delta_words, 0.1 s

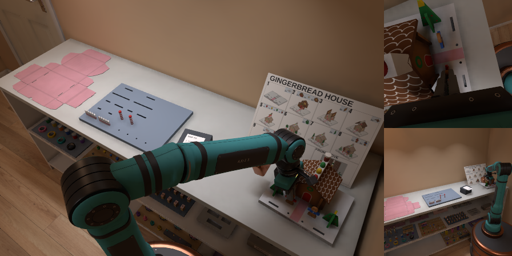R 291 896 537, 20 97 -16, -63 0 -78, 5. Camera 959, -3 72 69, 100 5 0

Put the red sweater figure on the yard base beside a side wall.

R down 1 close 5
